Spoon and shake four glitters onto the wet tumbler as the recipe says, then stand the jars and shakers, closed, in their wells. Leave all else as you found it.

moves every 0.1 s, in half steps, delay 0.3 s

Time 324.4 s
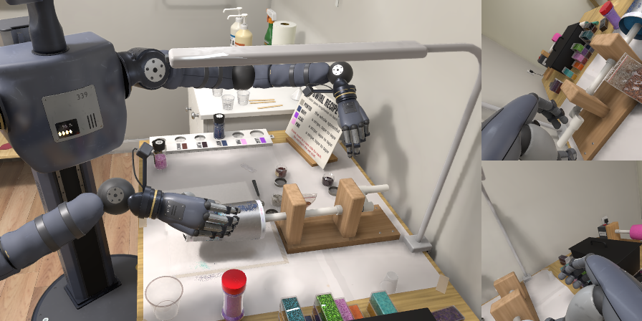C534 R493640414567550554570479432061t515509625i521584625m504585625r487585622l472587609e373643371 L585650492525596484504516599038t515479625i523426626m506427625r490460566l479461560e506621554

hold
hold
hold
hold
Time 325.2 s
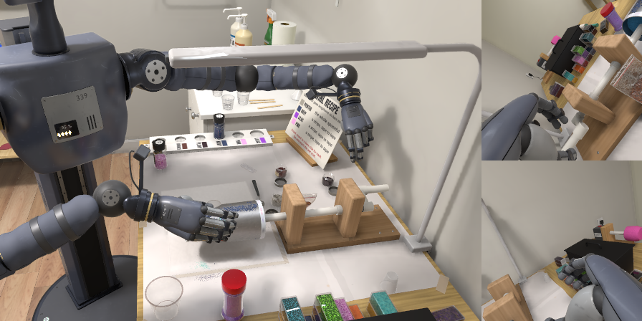C534 R493640414568550553570479431061t515509625i521584625m504585625r487585622l472587609e373643371 L585650491525595483505516599038t515479625i523426626m506427625r490460566l479461560e507621553

L504504493505498499500 B500500500
L509510485515496495500
L518516474527496493500
L524522465536494491500
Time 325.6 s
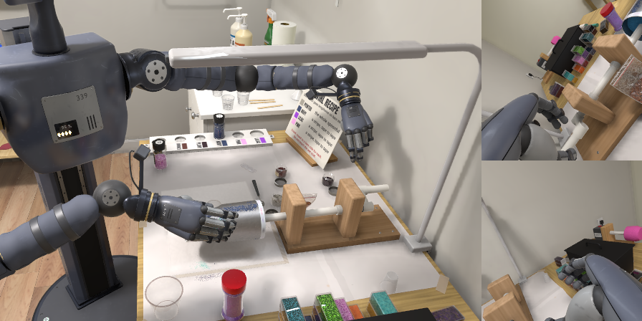C534 R493640414568550553570479431061t515509625i521584625m504585625r487585622l472587609e373643371 L586650490526596487504513599038t515479625i523426626m506427625r490460566l479461560e507621553

L529526459540490489500
L531528458542490488500
L531528458545490488500
L531530458545492488500
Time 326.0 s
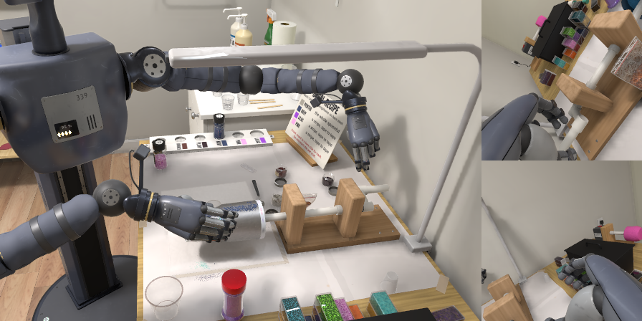C534 R493640414568550553570479431061t515509625i521584625m504585625r487585622l472587609e373643371 L591655484531594510500489599038t515479625i523426626m506427625r490460566l479461560e513621543

L529528457542492488500
L527526460538492488500
L519522472530494490500
L513516482520496494500
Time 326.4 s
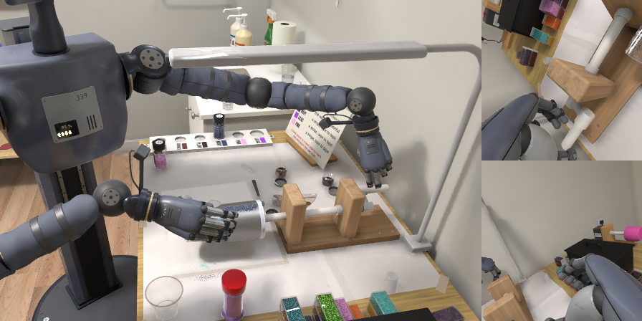C534 R493640414568550553570479431061t515509625i521584625m504585625r487585622l472587609e373643371 L598661477537583542491458590038t515479625i523426626m506427625r490460566l479461560e518623523

hold
L501502498503500499500
hold
hold
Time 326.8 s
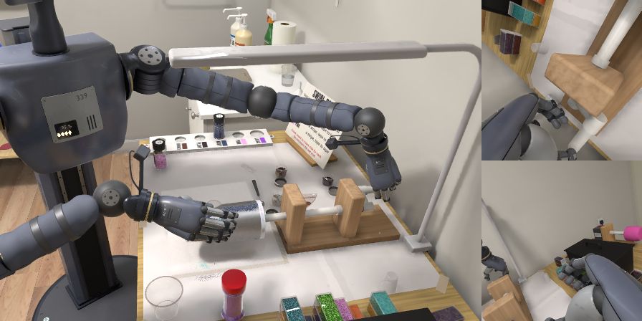C534 R493640414568550553570479431061t515509625i521584625m504585625r487585622l472587609e373643371 L601664473539573556486444582038t515479625i523426626m506427625r490460566l479461560e519622511

L501504503
L502506508
L507512516500498500500
L512518519
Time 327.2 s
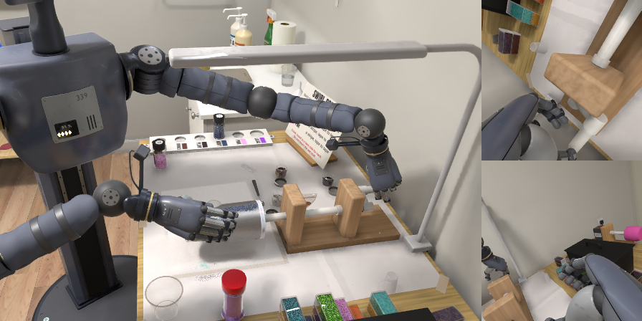C534 R493640414568550553570479431061t515509625i521584625m504585625r487585622l472587609e373643371 L601664473539572557486444582038t515479625i523426626m506427625r490460566l479461560e519623511

L513524522500498500500
L514524520
L511520516
L507514511t500494500i500505500m500504500
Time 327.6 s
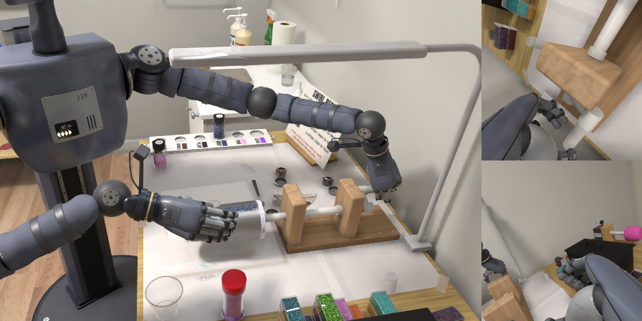C534 R493640414568550553570479431061t515509625i521584625m504585625r487585622l472587609e373643371 L604669477538572557484444581038t515479625i523426626m506427625r490460566l479461560e519623512

Lt500493500i500506500m500505500
Lt500493500i500506500m500505500
Lt500494500i500506500m500505500
Lt500495500i500506500m500505500
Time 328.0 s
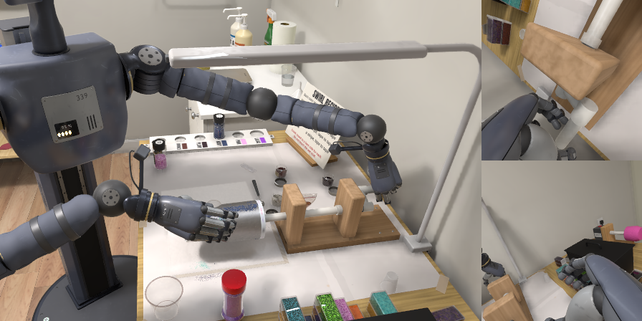C534 R493640414568550553570479431061t515509625i521584625m504585625r487585622l472587609e373643371 L605671479538572557485444581030t515475625i523430626m506430625r490460566l479461560e519624512

Lt500495499i500506499m500505500
Lt500495499i500501499m500505500
Lt500498499i500503499m500501500
Lt500494498i499505499m500502499r500500499l500500499
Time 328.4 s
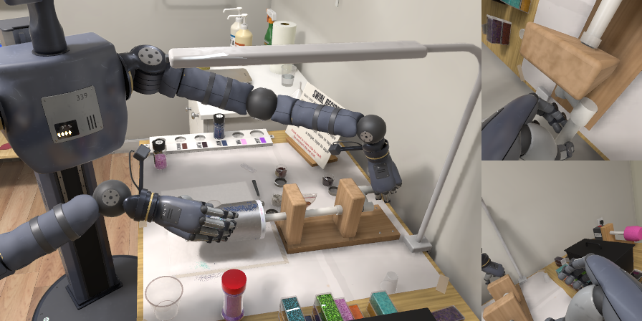C534 R493640414568550553570479431061t515509625i521584625m504585625r487585622l472587609e373643371 L605671479539572557484444581018t515469625i524436626m506436625r490460566l479461560e519624512

Lt501490497i499507499m500504498r500500497l501500497
L499500502498500499500t501488497i499508498m500505498
L499502502494500499500r500500497l501499497
L500504504487500499500r500500497
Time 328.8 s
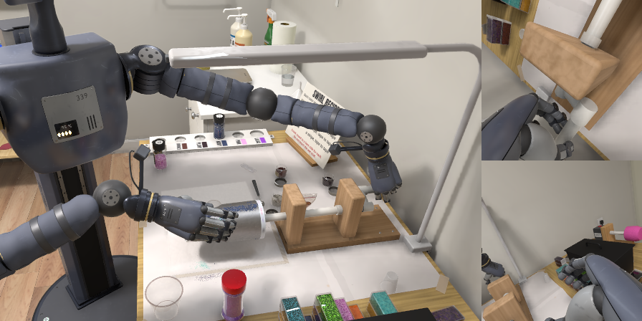C534 R493640414568550553570479431061t515509625i521584625m504585625r487585622l472587609e373643371 L605671479539572557484444581016t515468624i524437626m506436625r490460565l479461558e519624512

L499508506475500494500r500500497l500500498
L496514510466500494500r500500497l500500498
L498516511460500492500
L498516511459500491500r500499497l500499498
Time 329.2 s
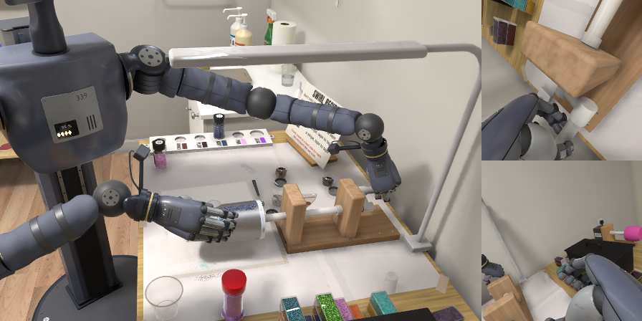C534 R493640414568550554570479431061t515509625i521584625m504585625r487585622l472587609e373643371 L605672480540577549483453587016t515468624i524437626m506437625r490460561l479460555e518626518

L498516508459500491500
L499518506459500491500
L500518504458500493500r499499498l500499498
L498518503458500493500
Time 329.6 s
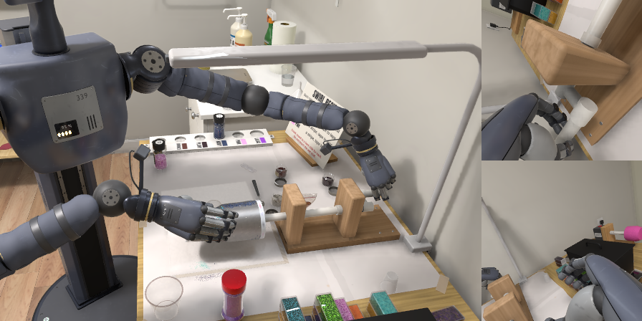C534 R493640414568550554570479431061t515509625i521584625m504585625r487585622l472587609e373643371 L605676481545586524481483597016t515468624i524437626m506437625r490459558l479460553e513630532

L499520502459500491500
L500520500459500491500r500498499l500499500
L501518498459500491500
L499518497459500491500
